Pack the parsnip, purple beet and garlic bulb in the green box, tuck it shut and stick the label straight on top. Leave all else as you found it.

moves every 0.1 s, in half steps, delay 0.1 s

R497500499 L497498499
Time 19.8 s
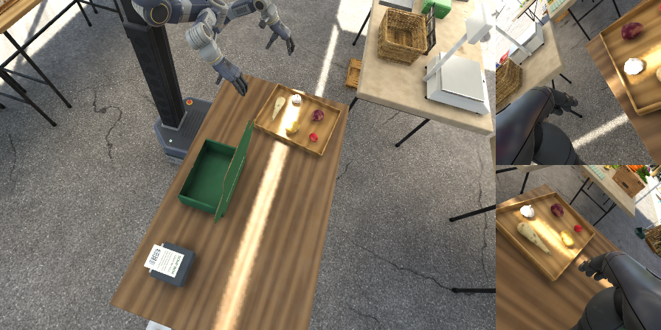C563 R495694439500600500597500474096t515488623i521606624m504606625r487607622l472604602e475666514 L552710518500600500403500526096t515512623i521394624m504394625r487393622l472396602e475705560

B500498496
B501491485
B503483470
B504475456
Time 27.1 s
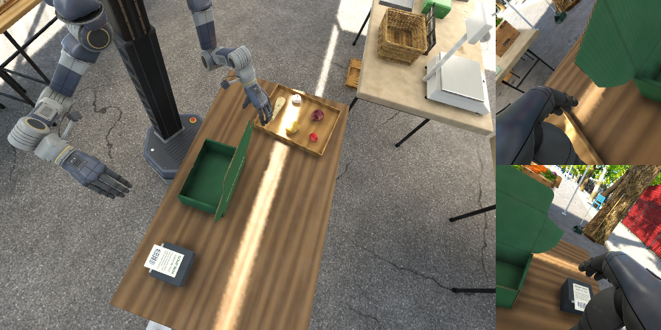C563 R410681326537593495577466447096t515488623i521606624m504606625r487607622l472604602e341684399 L520710416500600500428500569096t515512623i521394624m504394625r487393622l472396602e473705490

R493502504503502498500
R498500504
hold
hold
hold
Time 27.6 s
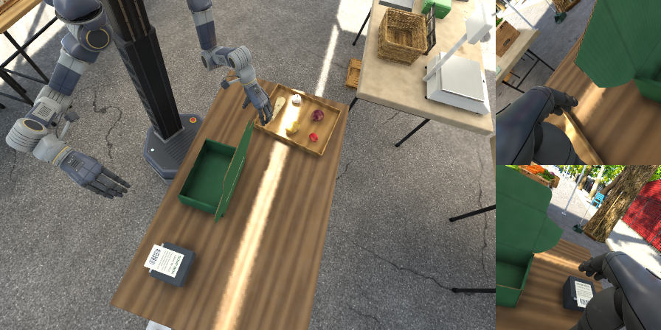C563 R409681327539592497576466445096t515488623i521606624m504606625r487607622l472604602e339683400 L520710416500600500428500569096t515512623i521394624m504394625r487393622l472396602e472705490

hold
R499496506
R500496507
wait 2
Rt500502501i500498501m500498500r500498500l500498501 L507498512500498500500t500498501i500502501m500502500r500503500l500502501
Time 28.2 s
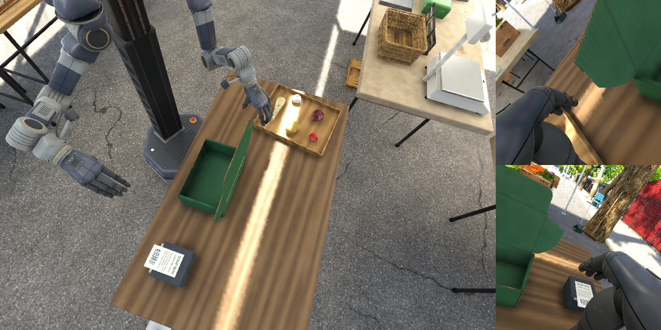C563 R409681327539592497576466445096t515488623i521606624m504606625r487607622l472604602e339683400 L520710416500600500428500569096t515512623i521394624m504394625r487393622l472396602e472705490

Rt500505502r500494500l500496502 L515496524499496498500t500495501r500506500l500504502
Rt500519504i500491503m500495501 L528494542498492497500t500481504i500509503m500505501
Rt500505501i500494501m500493500r500495500l500497502 L540492558498488497500t500495501i500506501m500507500r500505500l500503502
Rt500502500m500490500r500495500l500495503 L551490572497484495500t500497500m500511500r500505500l500505503
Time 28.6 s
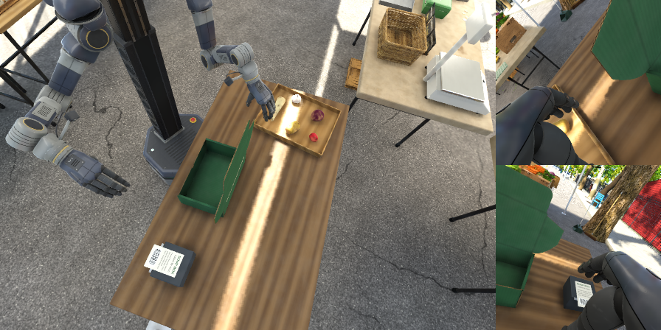C563 R409681327539592497576466445088t515498626i521600626m504603626r488601622l472601604e339683400 L525709423501600499425502566088t515501626i521400626m504397626r488399622l472399604e472705492

Rt500501498i500495499m500489499r500491500 L558488579495482496500t500498498i500505499m500511499r500509500
Rt500506499i500492499m500495500r500495500l501493503 L560488583497482495500t500495500i500504500m500501500r500505500l501504502
Ri500490500m500495500r500493500l501494502 L560488583497484495500t500486501i500507501m500502500r500505500l501504502
Rt500506499i500496500m500495500r500495500l500497501 L560488583497484495500t500499500i500501500m500504500r500503500l500502501
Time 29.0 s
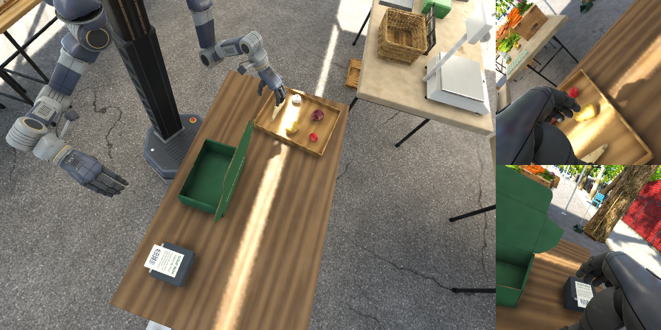C563 R409681327539592497576466445074t515503625i521591625m504592625r488593622l472594607e339683400 L538707439505600497417506555076t515498625i521406626m504406625r488407622l472404607e471706496

Rt500503500i500496500r500495500l500495501 L559488581497482495500t500500499i500508499m500505500r500505500l500504501
Rt500504500m500496500r500496500 L552490574497484495500t500503499m500505500r500505500l500504501
Rt500510500i500494500 L545492562497486495500t500499499i500502499m500505500r500505500l500505501
Rt500501500i500499500 L533494546498490497500t500497500i500502500r500504500l500504501
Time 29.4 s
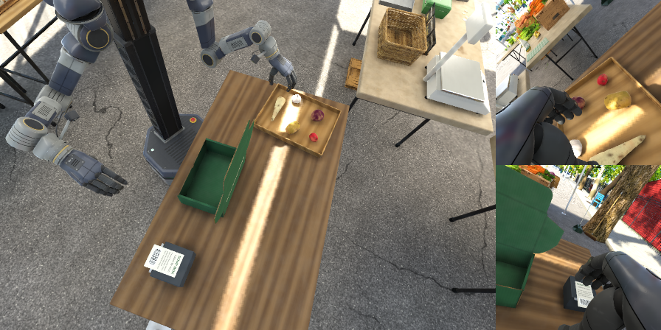C563 R409681327539592497576466445064t515507625i521586625m504587625r488587622l473588609e339683400 L551704455509599495411510544067t515495625i521414625m504412625r488412622l473410608e472706498

Rt500508500i500495500m500497500 L520496528499494498500t500496500m500503500
Rt500496500i500502500m500499500 L508498514t500487500i500509500m500503500
Lt500498500i500501500m500501500
Rm500501500 L499498503
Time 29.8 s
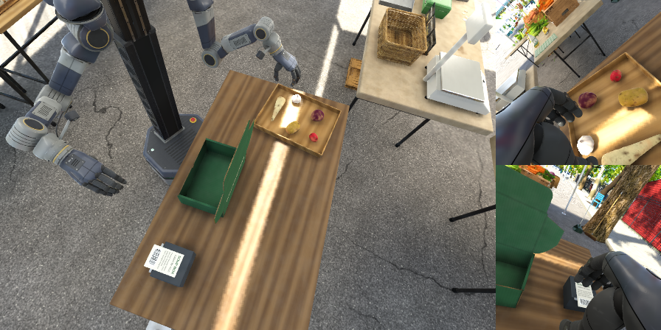C563 R409681327539592497576466445058t515511625i521584626m504585625r488586622l473588609e339683400 L555704460510599495409512541054t515487625i521419625m504416625r488415622l472413609e473706498

Lm500499500
hold
hold
L499500503
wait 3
R499506503e499508498 L499508503e500510500
